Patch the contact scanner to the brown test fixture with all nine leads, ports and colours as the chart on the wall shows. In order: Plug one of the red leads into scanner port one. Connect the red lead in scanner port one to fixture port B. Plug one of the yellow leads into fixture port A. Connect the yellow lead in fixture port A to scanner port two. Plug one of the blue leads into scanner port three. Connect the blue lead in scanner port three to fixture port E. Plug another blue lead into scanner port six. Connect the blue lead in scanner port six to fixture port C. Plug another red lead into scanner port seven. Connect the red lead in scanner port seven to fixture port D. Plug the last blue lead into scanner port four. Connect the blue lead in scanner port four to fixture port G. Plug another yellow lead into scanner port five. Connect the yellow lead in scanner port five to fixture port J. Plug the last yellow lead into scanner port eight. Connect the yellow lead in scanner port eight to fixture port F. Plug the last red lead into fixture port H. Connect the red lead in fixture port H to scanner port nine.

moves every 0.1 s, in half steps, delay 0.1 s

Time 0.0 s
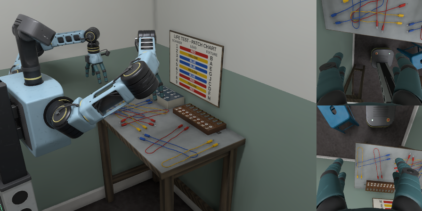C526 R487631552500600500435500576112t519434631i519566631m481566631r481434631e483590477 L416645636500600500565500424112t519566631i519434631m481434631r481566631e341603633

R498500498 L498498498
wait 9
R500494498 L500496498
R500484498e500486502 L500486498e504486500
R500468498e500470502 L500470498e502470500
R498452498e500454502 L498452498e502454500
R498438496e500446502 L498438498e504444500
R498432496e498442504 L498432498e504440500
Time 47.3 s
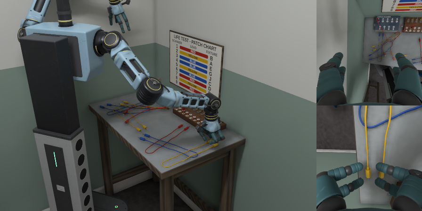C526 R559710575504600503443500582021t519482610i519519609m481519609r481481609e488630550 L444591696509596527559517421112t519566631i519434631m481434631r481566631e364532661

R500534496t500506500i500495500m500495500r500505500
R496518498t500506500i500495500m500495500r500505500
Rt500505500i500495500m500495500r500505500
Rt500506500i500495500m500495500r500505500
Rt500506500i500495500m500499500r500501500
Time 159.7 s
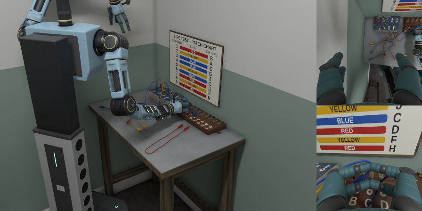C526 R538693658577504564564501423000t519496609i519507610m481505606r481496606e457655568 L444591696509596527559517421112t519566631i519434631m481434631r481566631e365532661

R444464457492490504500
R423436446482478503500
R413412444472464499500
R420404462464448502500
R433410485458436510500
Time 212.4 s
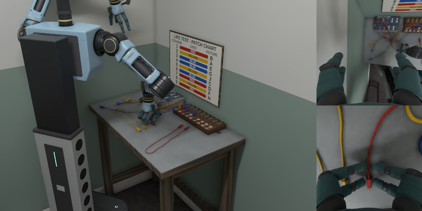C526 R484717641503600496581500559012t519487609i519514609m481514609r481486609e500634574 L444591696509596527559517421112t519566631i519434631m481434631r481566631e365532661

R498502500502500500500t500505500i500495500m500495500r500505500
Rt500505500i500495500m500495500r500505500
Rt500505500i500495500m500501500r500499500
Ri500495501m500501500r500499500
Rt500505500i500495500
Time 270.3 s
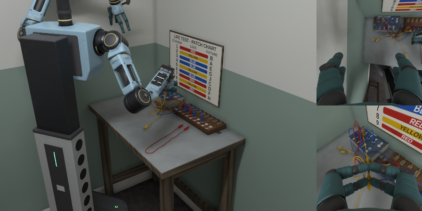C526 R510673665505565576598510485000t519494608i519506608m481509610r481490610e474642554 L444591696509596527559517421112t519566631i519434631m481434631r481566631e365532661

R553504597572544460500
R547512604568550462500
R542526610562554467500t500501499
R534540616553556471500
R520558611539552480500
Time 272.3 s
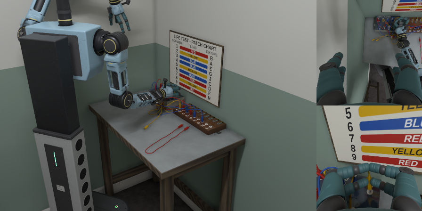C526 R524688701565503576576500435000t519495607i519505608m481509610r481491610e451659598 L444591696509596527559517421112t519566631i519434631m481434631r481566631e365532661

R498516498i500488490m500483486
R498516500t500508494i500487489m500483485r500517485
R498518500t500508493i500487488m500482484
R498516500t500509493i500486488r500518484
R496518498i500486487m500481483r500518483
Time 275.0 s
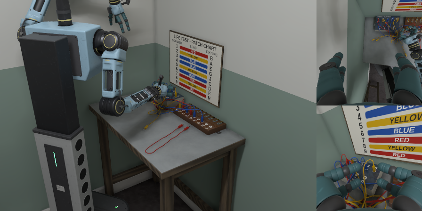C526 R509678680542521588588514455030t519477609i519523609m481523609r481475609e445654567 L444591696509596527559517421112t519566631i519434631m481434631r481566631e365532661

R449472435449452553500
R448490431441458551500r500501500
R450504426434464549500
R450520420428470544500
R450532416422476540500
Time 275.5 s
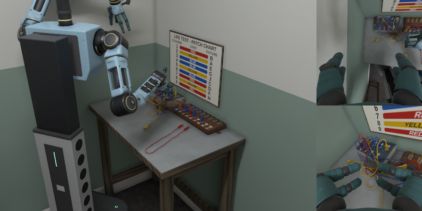C526 R498674666501559581590534474030t519477609i519523609m481523609r481477609e461647555 L444592696509596527559517421112t519566631i519434631m481434631r481566631e365532661

R447544411417482530500
R447554405415486522500e582468506
R447566401414492508500
R447576399416496494500
R451588406423500480500
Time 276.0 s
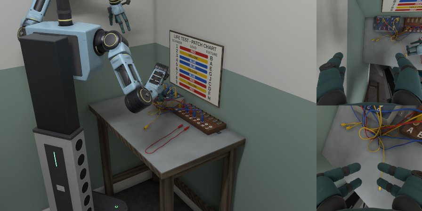C526 R487684648478590538587536465030t519477609i519523609m481523609r481477609e477641554 L444592696509596527559517421112t519566631i519434631m481434631r481566631e365532661

R458596420436504469500
R471586441454506468500
R482564463471506475500
R491538480485504485500
hold
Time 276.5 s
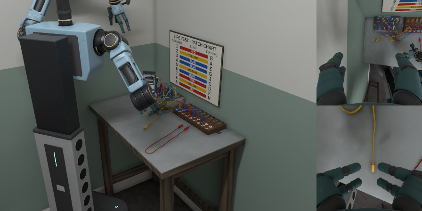C526 R481701632494600499589505454030t519477609i519523609m481523609r481477609e481640557 L444591696509596527559517421112t519566631i519434631m481434631r481566631e365532661

R496506496498500496500
hold
hold
hold
R502526498498500502500t500505500i500495500m500495500r500505500
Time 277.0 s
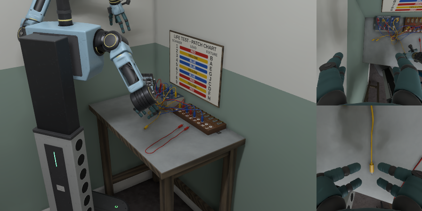C526 R480704631498600496588500453030t519477609i519523609m481523609r481477609e481641558 L444592696509596527559517421112t519566631i519434631m481434631r481566631e365532661

R508552498496498502500
R510568497494498502500m500495500r500505500
R510566499t500505500i500495500m500495500r500505500
R504552498t500505500i500495500m500495500r500505500
R500534498500500500500i500495500m500495500r500505500
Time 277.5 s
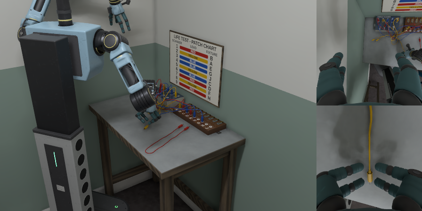C526 R482714631496600493589500454018t519484609i519517609m481517609r481483609e480643560 L444592696509596527559517421112t519566631i519434631m481434631r481566631e365532661

R498518498500500500500t500505500i500495500m500495500r500505500
Rt500505500i500495500m500495500r500505500
Ri500495500m500495500r500505500
Rt500505500i500495500m500495500r500505500
Rt500505500i500495500m500501500r500499500
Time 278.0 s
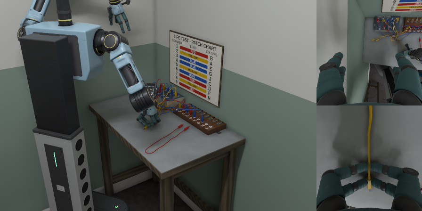C526 R482718631496600492589500454003t519491609i519510609m481510609r481490609e479644561 L444591696509596527559517421112t519566631i519434631m481434631r481566631e365532661

Ri500495501m500501500r500499500
Rt500501499i500498499m500497498r500503498
Rt500502498i500496497m500493497r500507497
hold
hold
Ri500496497m500494496
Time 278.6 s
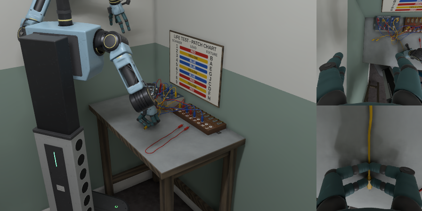C526 R482718631496600492589500454000t519494609i519507609m481510610r481490609e479644561 L444592696509596527559517421112t519566631i519434631m481434631r481566631e365532661

Rt500503498m500493496r500507496
R498490500i500495496m500492495r500508495
R498480500
R498462500t500504497i500494495m500491494r500509494e514490495
R498454498i500493495
R498462498t500505496i500493494m500490493r500510493
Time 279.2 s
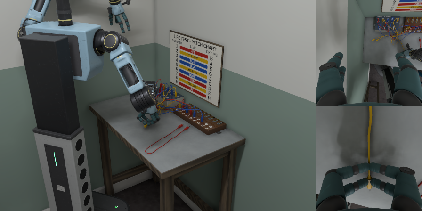C526 R482714631496600493589500454000t519494608i519506608m481509610r481491610e480644561 L444592696509596527559517421112t519566631i519434631m481434631r481566631e365532661

R498476498i500492494m500489492
Ri500492493r500511492
Rt500506496i500491493m500488491r500512491
hold
Rt500506495i500490492m500487490r500513490
Rt500507495
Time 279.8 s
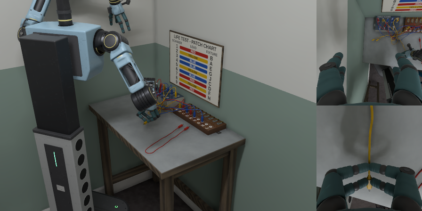C526 R482710631496600493589500454000t519494608i519506608m481509610r481491610e481642560 L444592696509596527559517421112t519566631i519434631m481434631r481566631e365532661

Rt500507494i500489491m500486489r500514489
Ri500488490m500485488
Rt500508494r500515488
Rt500508493i500487489m500485487r500515487
Rm500484487r500516487
Rt500509493i500487488m500484486r500516486
Rt500509492i500486487m500483485r500517485
hold
Ri500485486m500482484r500518484
Rt500510491
Ri500484485m500481483r500519483
hold
R500494496500500502500m500481482
R503488490500500506500
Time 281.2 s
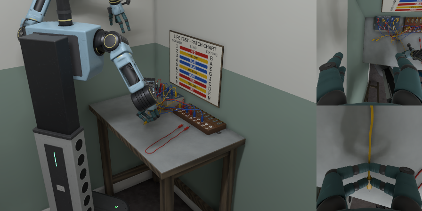C526 R482710631496600492589500454000t519494608i519506608m481509610r481491610e481642560 L444592696509596527559517421112t519566631i519434631m481434631r481566631e365532661

R517470471503498516500
R534448452507496528500
R559428437520496535500
R583418434534496536500
R603412437549498528500
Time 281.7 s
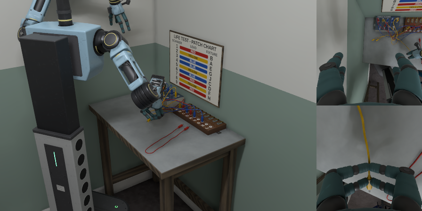C526 R488702624481598498588517456000t519494608i519506608m481509610r481491610e483636553 L444592696509596527559517421112t519566631i519434631m481434631r481566631e365532661

R615408444563498515500e437468435
R622406452572498496500e414502458
R622408456577498480500e405526481
R618418460580502466500
R614432464580506454500
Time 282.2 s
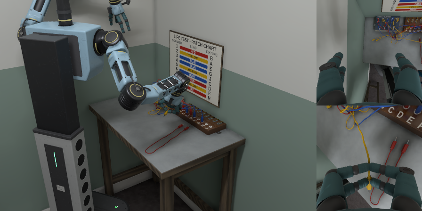C526 R511683615475588541588538471000t519494608i519506608m481509610r481491609e470631541 L444591696509596527559517421112t519566631i519434631m481434631r481566631e365532662

R611450470577512446500
R607468473571518440500
R605486479567526439500
R603502485563534437500
R602518493559544439500
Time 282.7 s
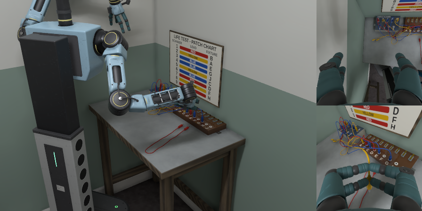C526 R534674611509559580596516478000t519495608i519506608m481509610r481491609e456640546 L444591696509596527559517421112t519566631i519434631m481434631r481566631e365532662

R600530499555552441500
R600540507549560447500
R603548517544568454500
R593564525536572466500
R580580528529572480500
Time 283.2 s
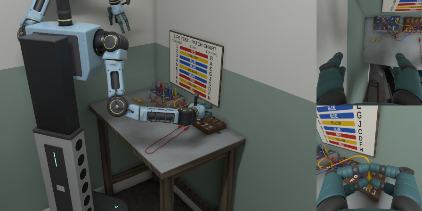C526 R557680612554516583584495446000t519495608i519505608m481509610r481491609e452654567 L444591696509596527559517421112t519566631i519434631m481434631r481566631e365532661

R553580525520560493500
R529566519512544501500
R508542510506526504500
R500522504
hold
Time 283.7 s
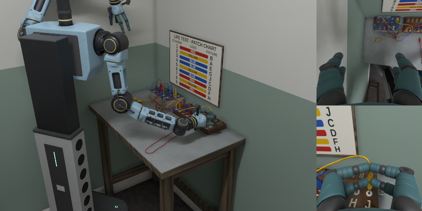C526 R566692615579504562562500421000t519495608i519505608m481509610r481491610e453659589 L444592696509596527559517421112t519566631i519434631m481434631r481566631e365531661

hold
hold
hold
hold
hold
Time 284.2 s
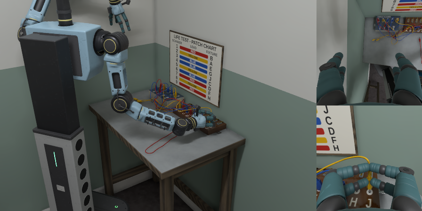C526 R566693615580504560561500420000t519495608i519505608m481509610r481491610e453659590 L444592696509596527559517421112t519566631i519434631m481434631r481566631e365532661

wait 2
R500500500
R502504502
R502508502
R500512500
R498514500
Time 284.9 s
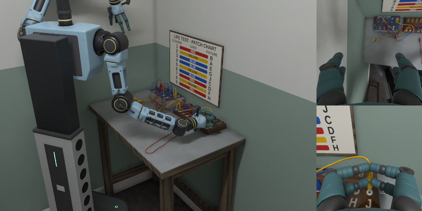C526 R567694616580504560561500420000t519495608i519505608m481509610r481491610e454659590 L444592696509596527559517421112t519566631i519434631m481434631r481566631e365532661

R498514498
R498514498
R496514498
R496516498r500519482
R498516500
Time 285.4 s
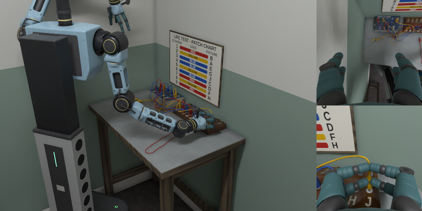C526 R567696616580504560561500420000t519495608i519505608m481509610r481491610e456659591 L443591696509596527559517421112t519566631i519434631m481434631r481566631e365531661

R498518498
R496520498
R498522498
R498522500
hold
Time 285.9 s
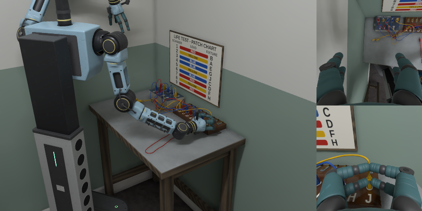C526 R567699616579504561561500420000t519495608i519505608m481509610r481491610e458659591 L443591696509596527559517421112t519566631i519434631m481434631r481566631e365532662

R500500498
hold
hold
hold
hold
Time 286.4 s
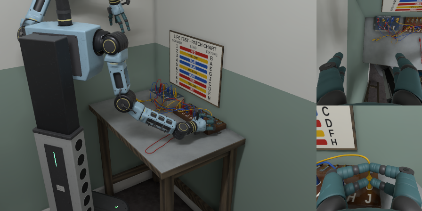C526 R567699616579504561561500420000t519495608i519505608m481509610r481491610e457659591 L444592696509596527559517421112t519566631i519434631m481434631r481566631e365532662

hold
R492498492i500485486m500482483r500518483
R483494487500498498500t500503495i500493492m500489489r500511489
R462482470502496496500t500491500i500507499m500503497r500496497
R440464453504490492500t500484501i500517501m500513499r500487499
R413430446501478484500i500518503m500515500r500485500
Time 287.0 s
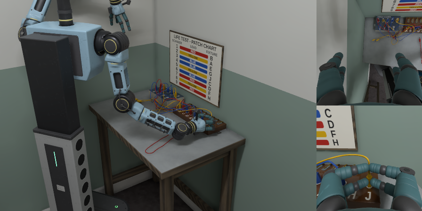C526 R565698614579503561562500421000t519491607i519507606m481509607r481491607e456659590 L444592696509596527559517421112t519566631i519434631m481434631r481566631e365532661

R398404461497466474500t500489502i500513502m500512502r500488502
R394392493488450465500
R395392529480438459500
R399402563474430453500m500501500
R402416583467426450500
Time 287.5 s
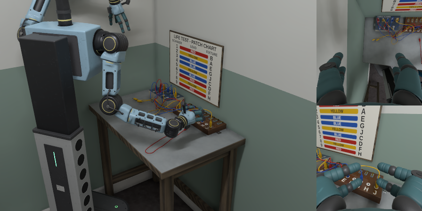C526 R545679611559495581579482442030t519477609i519523609m481523609r481477609e442658581 L444591696509596527559517421112t519566631i519434631m481434631r481566631e365532662

R401432597467422444500
R403446603465422440500
R403460607467422438500
R406470611471422433500
R406478611474420429500
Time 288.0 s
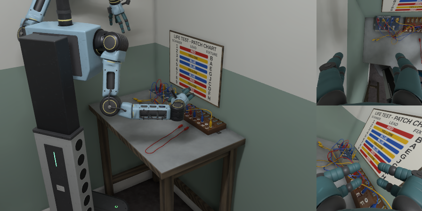C526 R525667631511504599581441493031t519476609i519523609m481523609r481477609e442656574 L444591696509596527559517421112t519566631i519434631m481434631r481566631e365532661

R408484613480420427500
R408490611484420425500
R408496613490420422500
R410502613496418420500
R412508611500416418500
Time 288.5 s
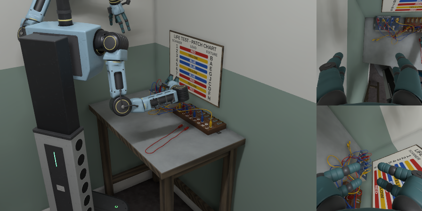C526 R506666654465522591533412534031t519476609i519523609m481523609r481477609e453657574 L444592696509596527559517421112t519566631i519434631m481434631r481566631e365532661

R414512611506416418500
R416516610510416417500
R416522610512414419500
R418526610516414419500
R419530610518414419500
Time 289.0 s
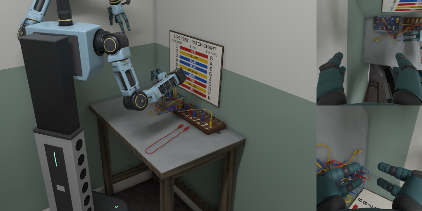C526 R489670676438546563462412527031t519476609i519523609m481523609r481477609e470656584 L444592696509596527559517421112t519566631i519434631m481434631r481566631e365531661

R423536610520412419500
R427542610518412421500
R429548608516412421500
R433556604514412423500
R437564597512414421500
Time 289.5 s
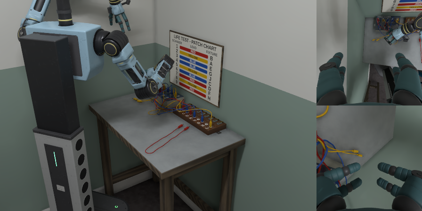C526 R474679697441574532420445479031t519476609i519523609m481523609r481477609e482650605 L444592696509596527559517421112t519566631i519434631m481434631r481566631e365531661

R444572587508414421500
R450580575504416422500
R461586558500418422500
R472586541496422426500
R485570525497438438500
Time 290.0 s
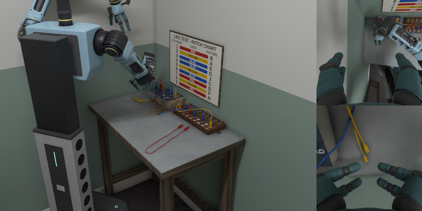C526 R464696713473596508430486430031t519476609i519523609m481523609r481477609e479641629 L444592696509596527559517421112t519566631i519434631m481434631r481566631e365531661

R493550512496456454500
R498528504499474472500
hold
hold
R498500498
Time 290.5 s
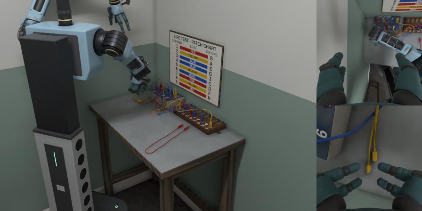C526 R464704715497600502448500415031t519476609i519523609m481523609r481477609e473637638 L444591696509596527559517421112t519566631i519434631m481434631r481566631e365531661

hold
hold
hold
R503502490498500498500t500505500i500495500m500495500r500505500
R511504481498502496500
R520508469496502494500t500505500i500495500m500495500r500505500
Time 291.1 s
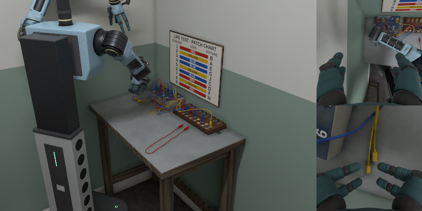C526 R464705714497600502448500414027t519479609i519521609m481521609r481479609e472637638 L444592696509596527559517421112t519566631i519434631m481434631r481566631e365531661

R528510461494504492500t500505500i500495500m500495500r500505500
R530510456492504490500t500501500i500499500m500499500r500501500
R528512459492504490500t500504498i500494497m500494497r500506497
R520508467494502492500t500502500i500498500m500498500r500503500
R515506477496502494500t500504498i500495497m500495497r500505497
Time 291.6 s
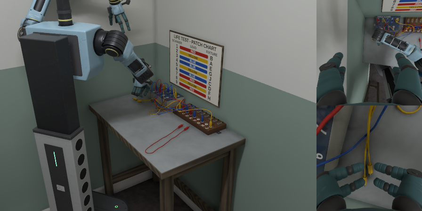C526 R470707707503600498446500416015t519484608i519515608m481515608r481485608e476639634 L444591696509596527559517421112t519566631i519434631m481434631r481566631e365531661

Rt500500501i500501501m500501501r500499501
Rt500500501i500500501m500500501r500499501
hold
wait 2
R500510498
R502522498502500500500
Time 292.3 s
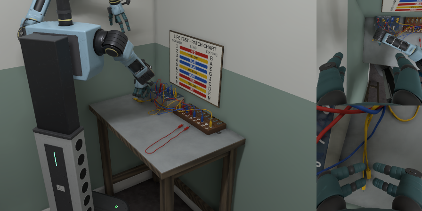C526 R471708705505600496446499416013t519486609i519514609m481514609r481485609e477640632 L444592696509596527559517421112t519566631i519434631m481434631r481566631e365531661

R502532498
R500534498502498500500
R498532498
R498528498
R498520498
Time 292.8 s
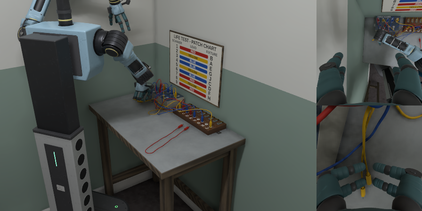C526 R472714705505600497446500416013t519486609i519514609m481514609r481485609e476640633 L444592696509596527559517421112t519566631i519434631m481434631r481566631e365531661

R500514498
hold
R498504498
R498500498
hold
